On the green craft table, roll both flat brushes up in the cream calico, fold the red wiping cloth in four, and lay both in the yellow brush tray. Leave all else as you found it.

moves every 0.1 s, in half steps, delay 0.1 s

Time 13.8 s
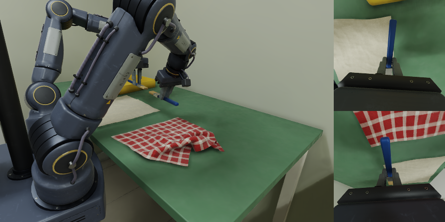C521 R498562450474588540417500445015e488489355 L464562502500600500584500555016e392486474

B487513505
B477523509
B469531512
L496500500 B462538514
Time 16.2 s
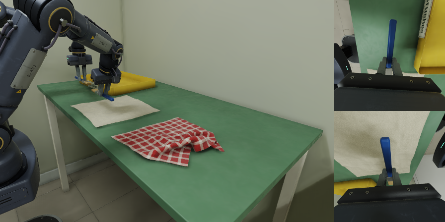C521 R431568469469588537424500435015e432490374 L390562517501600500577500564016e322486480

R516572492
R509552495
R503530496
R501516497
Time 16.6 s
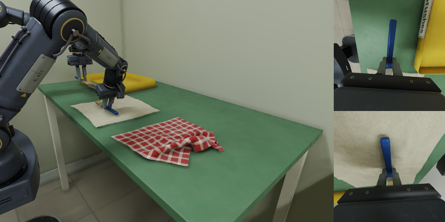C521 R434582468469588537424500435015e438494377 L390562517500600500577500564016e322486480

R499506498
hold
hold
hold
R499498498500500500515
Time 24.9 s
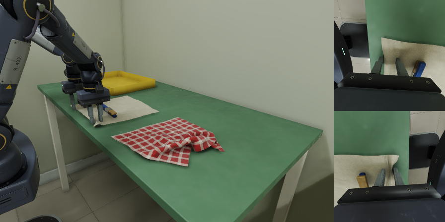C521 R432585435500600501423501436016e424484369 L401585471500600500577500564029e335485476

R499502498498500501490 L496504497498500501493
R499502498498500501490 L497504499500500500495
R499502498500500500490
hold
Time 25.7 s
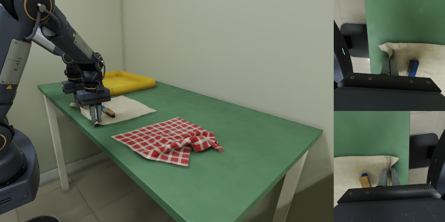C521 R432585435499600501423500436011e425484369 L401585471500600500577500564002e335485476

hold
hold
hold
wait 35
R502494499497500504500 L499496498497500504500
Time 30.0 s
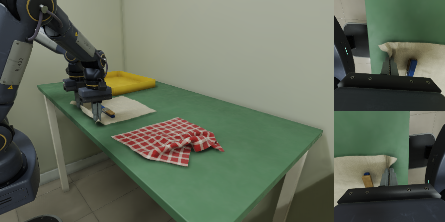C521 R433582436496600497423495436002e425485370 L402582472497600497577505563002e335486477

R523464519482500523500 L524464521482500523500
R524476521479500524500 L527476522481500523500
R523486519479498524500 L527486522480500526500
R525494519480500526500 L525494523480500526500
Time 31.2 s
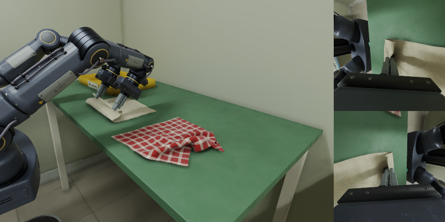C521 R448577448451577460440437451002e444513402 L418577485453580461562560550002e371514488

R500500500
hold
hold
R497498499500500500512 L500500500500500500512
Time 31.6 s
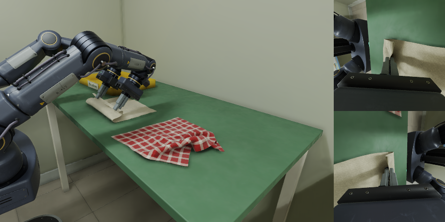C521 R448577448450576459441435451002e444514404 L418577486453580461562561550002e371515488

hold
hold
R499500498
hold
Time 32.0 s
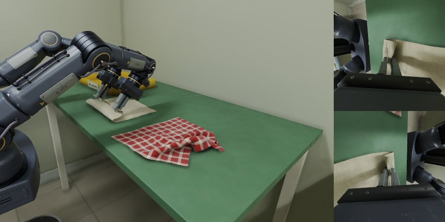C521 R448577449450576459442435451014e444514404 L419577486453580461562561550014e371515488

hold
R500498500500500500506 L499498498500500500506
R505498504501500497500 L505498504
R512500510504500494500 L512500510502500499500
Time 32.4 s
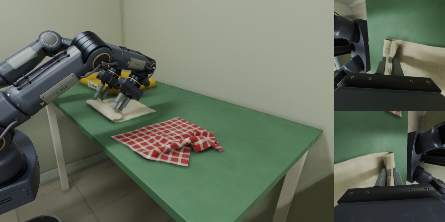C521 R449577449450576459441435451020e445514404 L419577486453579461561561550020e371515488

R520498517507500492500 L521498519504500495500
R525494523510500488500 L527494522506500495500e531512473
R530476527512500485500 L532474527512500487500e529494460
R532452528515500481523 L534450527517500480523e512482467
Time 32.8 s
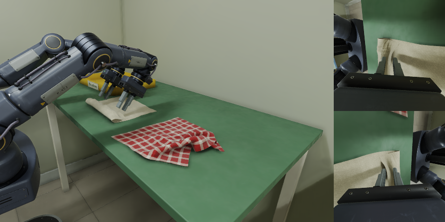C521 R454576453455582463437442448020e444515405 L424576490456582464563557552020e375518486

R546448537520500474500 L544448538524500472500
R563466553529500465500 L560468552529500465500
R581490566535500458500 L578490566533500459500
R589506574537500454500 L586506573535500458500
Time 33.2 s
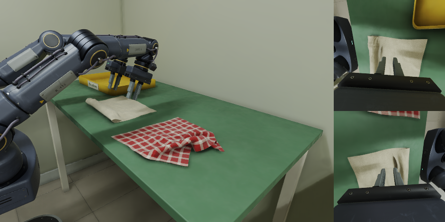C521 R465568463474594478427466440030e441513407 L435568500475595480573532560027e377514480

R578512566533498459500 L577512564531500464500
R556510548525500469500 L555510546522500473500
R531504525514500484500 L531506525514500484500
R511502508505500493500
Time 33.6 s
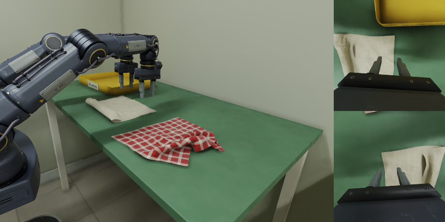C521 R480570475499600498423498437043e440513408 L449570511498600498577503564043e379516480

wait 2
R497498499
hold
R497502499 L497502499
R495514498500498500500 L495514498499498498500
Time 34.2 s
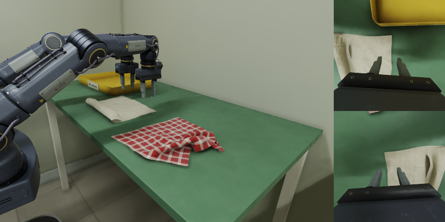C521 R481570475500600499423500436043e440513408 L450570512499600500577501564043e379516480

R495530498 L489530497499496498500
R493546499503496501500 L486546494499494498500
R493556499503494501500 L486556494
R493552499 L487550496500496500500
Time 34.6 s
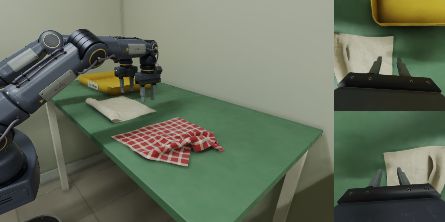C521 R480576475500600500424500435043e441513407 L449576511500600500576500566043e376514481

R496540500500498500500 L492538497
R497522499 L496522497
R499510498 L496512497
hold
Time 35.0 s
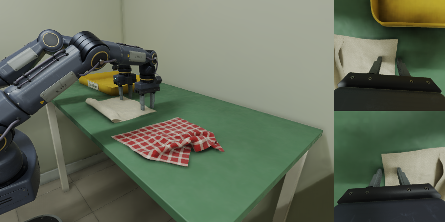C521 R479585476500600500425500433043e442514407 L447585511500600499574500567043e375513482

hold
hold
R499502498500500500460 L499504498500500500460
R499502498500500500460 L499504498502500499460
R499502498500500500460 L499504498502500499460
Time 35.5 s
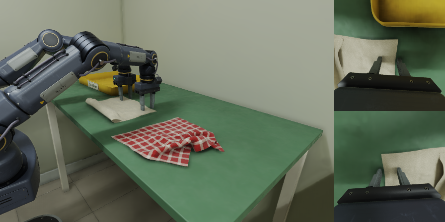C521 R479585476499600500425500434043e442515407 L447585511500600499574500567043e375513482

L499504498500500500500
R500502500501500497461 L500504500500500500490
L500504500500500500493
L497504499500500500491
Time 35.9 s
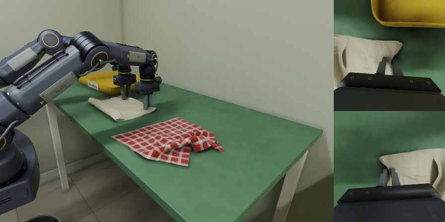C521 R479585476500600500425500434004e442515407 L447585511500600500574500567018e375513482

L497504499500500500491
L497504499500500500491
L498504501500500500492
hold
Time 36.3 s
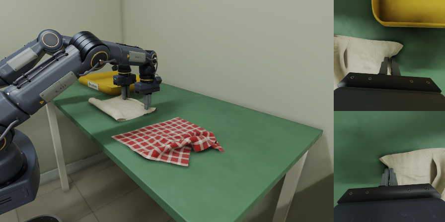C521 R479585476500600500425500434002e442514407 L447585511500600499574500567009e375513482

hold
L499504498502502499495
hold
L497504499500500500500
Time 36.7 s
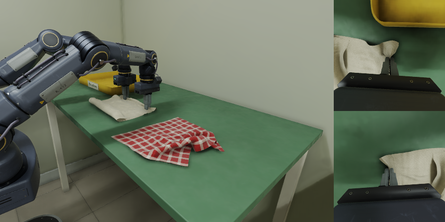C521 R479585476500600500425500434002e442514407 L447585511501600500574500567002e375513482

hold
hold
R499502498500500500500
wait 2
R493490495 L492490493
R486474487501500497500 L486474487502502499500
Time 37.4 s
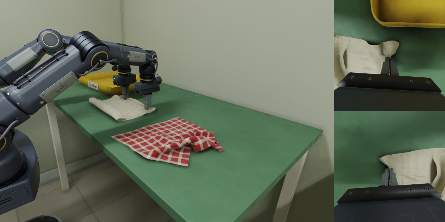C521 R479585476500600500425500434002e442514407 L447585511500600500574500567002e375513482

R476448479504500495500 L477448478504502495500
R467430470506500495500 L467430470507500492500
R458428461507498492500 L456428462507500492500
R450436456509500491500 L450436456507500492500
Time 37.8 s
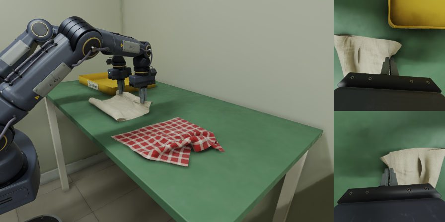C521 R474574471503600504426505433002e439505400 L442574506504600503574494567002e368503479

R446444451509500491500 L446446451509500491500
R441452447510500488500 L441452447511500490500
R438464444512500487500 L438464444512500487500
R435476443512500487500 L435476443512500487500
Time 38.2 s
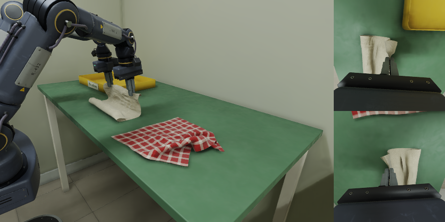C521 R462563460512599511427516434002e431491384 L431563496512599510574485566002e351489473

R433488440512500487500 L433488440512500487500
R434500441512500487500 L434500441513500486500
R435518443511500486500 L436518445513500486500
R440534448511500486500 L440534448512500487500
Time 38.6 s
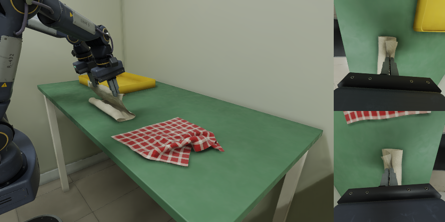C521 R449561448521596519429529436002e420482366 L417561484522596520571471564002e332480466

R443548450512500487500 L443546450512500487500
R448552450512500489500 L447552453512500487500
R450552454511500490500 L450552456510500488500
R456546462507500492500 L458546461507500492500
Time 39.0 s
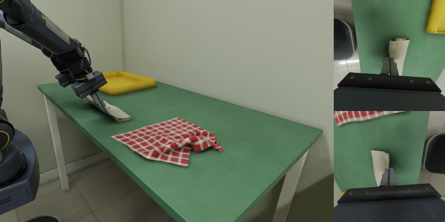C521 R437571438530591528432541439002e412479355 L405572473531591528568459561002e321478462

R463542467505500493500 L463542467506500495500
R470536473504500494500 L468536473504500495500
R477528478503500496500 L476526479503500496500
R484516486504500498500 L484516486501500497500
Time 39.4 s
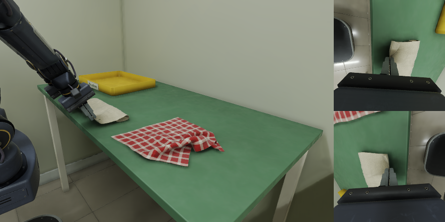C521 R430580432535588531434547441002e410479352 L398580467535588531566453559002e319477460

R492506493502500499500 L492508493
R496502497
hold
hold
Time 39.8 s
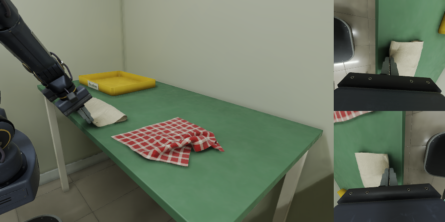C521 R428582430535588532434547441002e410479352 L397582466535588531566453559002e320477459

L497500499502500499500
R499498498500500500512 L497500499502500499512
hold
hold
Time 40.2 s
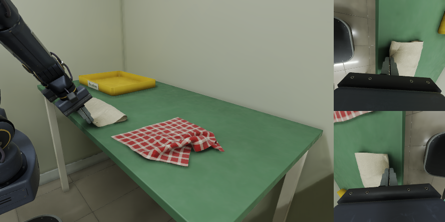C521 R429582430535588532434547441002e410479353 L397582466536588532566452558002e320477459

hold
hold
hold
R497498499502500499506 L499498498500500500506
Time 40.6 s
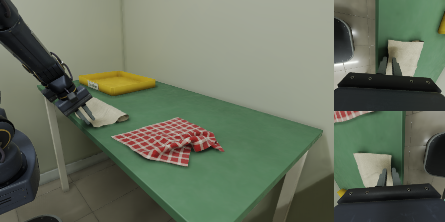C521 R429582430535588532434547441014e410479352 L397582466536588532566452558014e320477459

R493498495 L495496494
R487494488499500498500 L487494488
R477488478 L476490479
R470482473496500502500 L469482475499500503500
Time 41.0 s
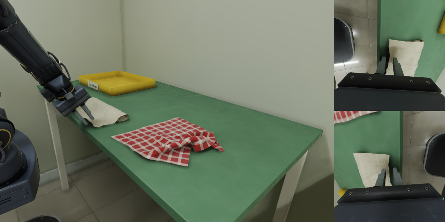C521 R427581429536588532435548441020e409479351 L395581464536588532566452558020e318477459

R475464477493500508500 L475464477493500508500
R487452491487500514540 L489452488488500515540
R510452520481500521540 L520454508481500521540
R535462547477500525540 L550464533477500525540
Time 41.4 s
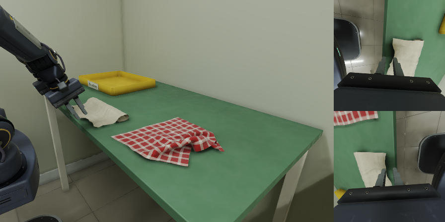C521 R423573426530592526432539438020e406480343 L392573461529592526569461561020e310478460

R560476570477500525540 L576476553477500525540
R570488581479500524540 L587486561479500524540
R572492584481500523528 L590490562481500523538
R567492578481500521500 L583492557481500521500
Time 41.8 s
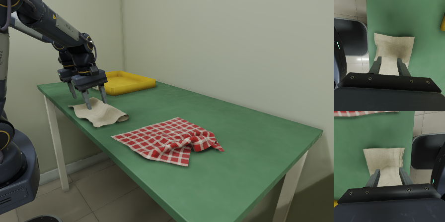C521 R436569441511599510427515434061e415480361 L408569472511599510574485566051e327479463

R551492561486500516500 L566492545485500514500
R534494541491500509500 L545494531491500509500
R516494519497500504500 L520494512497500504500
L506496504
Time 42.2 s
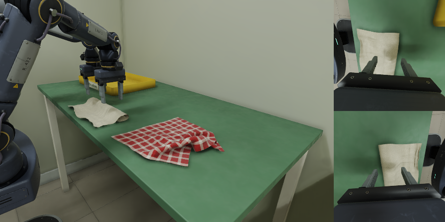C521 R445568452500600500426500433068e425486379 L420568480500600501575500567068e345484468

hold
hold
R500510500 L500512500e507500496
R501524502 L500526500e513504498
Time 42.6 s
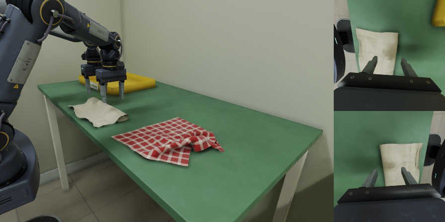C521 R446568452500600500426500433068e425486380 L421568480500600501575499567068e347485468

R504546503 L502546499498498501500e519508502
R505558504 L501558502
R502556504 L501556502499498498500
R501546502500498500500 L500548500
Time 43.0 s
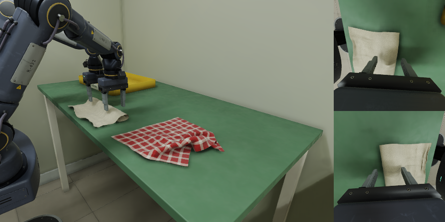C521 R447578453500600500426500433068e427488383 L421578481500600500574500567068e350486468

R500530500 L499530498
R500516500 L497516499
R497506499
hold
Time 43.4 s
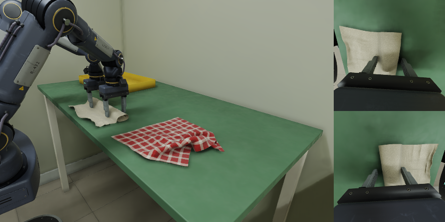C521 R447584454500600500426500432068e429490385 L421584481501600500574500568068e353488469

L499498498
R499498498500500500460 L499498498500500500460
R499498498500500500460 L499498498500500500460
R499498498500500500460 L499498498500500500460
hold
R498498501499500498462 L499500498500500500473
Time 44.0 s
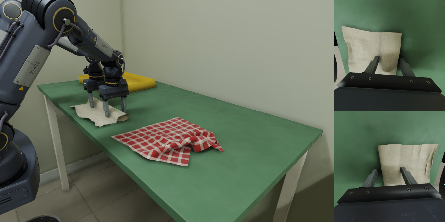C521 R447584453500600500426500432064e429490385 L421584481500600500574500568052e353488470

hold
L498498501
R499500498
hold
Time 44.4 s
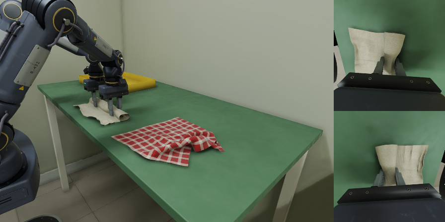C521 R447584454501600500426500432027e429490386 L421584481500600500574500568027e353488470

hold
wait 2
R506486504 L505486504
R514470511 L513470512
R524450521501500502500 L525448523
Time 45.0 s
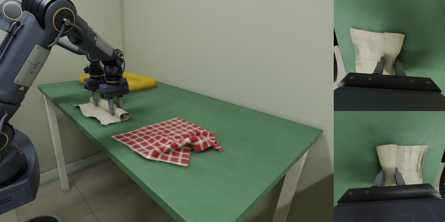C521 R448582454501600500426500432027e429490386 L422582482501600500574500568027e353488470

R533432530 L533430530
R541422537 L541422537
R542424539 L542424539
R547430543 L547430543
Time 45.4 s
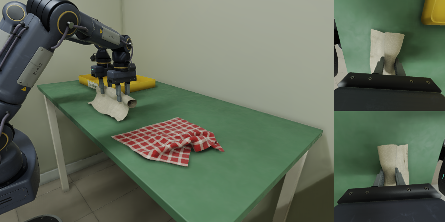C521 R456568461500600500426500432027e430492388 L430568489500600500574500568027e355490470

R548438545 L548436545503500501500
R542450539 L541450540
R529468526 L527468527
R500500500 L500500500
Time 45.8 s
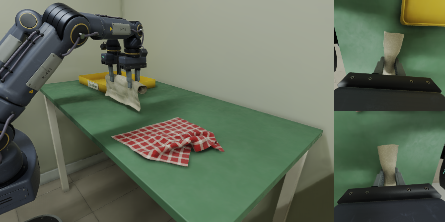C521 R465556470499600500426499432027e432498398 L439556497500600500574500568027e364496472

R474530475 L474530475
R458548461 L458548461
R454558458 L453558457
R454564458 L454564458
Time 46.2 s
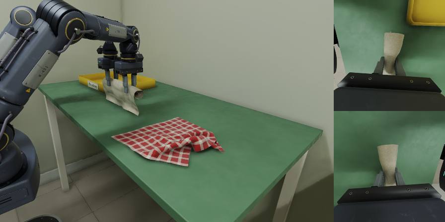C521 R460563465500600500426500432027e431495394 L434563492500600501574499568027e360493471

R454566458 L454566458
R458560461 L456562462
R461554464 L459554465
R465546466 L465546466
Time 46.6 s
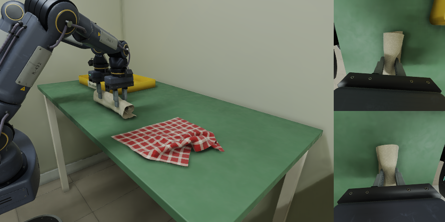C521 R451577457500600500426500432027e430491387 L425577484500600501574499568027e354489470

R473532473 L471530474
R479520481 L479518481
R485510488 L486510489
R493506495 L493506495
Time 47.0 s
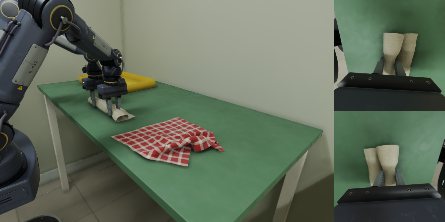C521 R446583452500600500426500432028e429489384 L420583479500600501574499568028e351487469

L496502497
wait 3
R499498498
hold
hold
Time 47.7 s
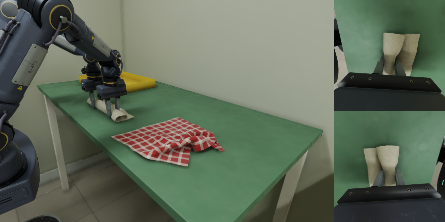C521 R445583452500600500426500432028e428489383 L420584479500600501573499568028e351487469

hold
hold
R499498498
hold
hold
L497498499500502500500
R498500501500500500519 L497498499500502500519
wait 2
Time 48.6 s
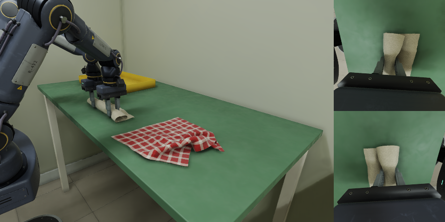C521 R445583451500600500426500432028e428489383 L419584479500600501574500568028e351487469

hold
R499498498
hold
R499496498 L499494498
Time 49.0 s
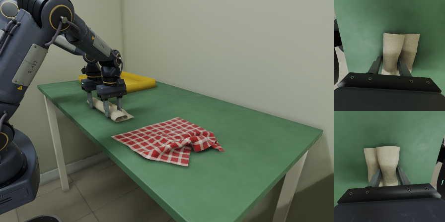C521 R445583451500600500426500432046e428489384 L419584479500600501574500567047e351487469

R497486499 L499484498
R501472502500502500497 L501470502500500500497
R511456508 L506454512497500499500
R528448515 L516446528
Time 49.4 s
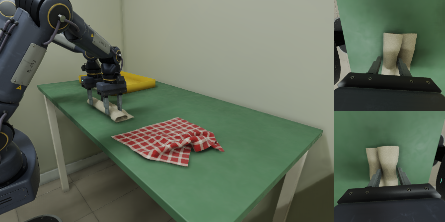C521 R446579452500600500426500433046e428489383 L420579479500600500574500567047e350487469

R555454528 L532454553
R569468534 L542468569
R563482531 L539482563
R542488521 L525490541
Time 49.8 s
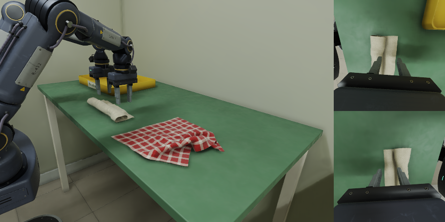C521 R457571458499600500426499433043e430491386 L427571491500600499574501567044e353489472

R521492510 L510494520
hold
hold
hold
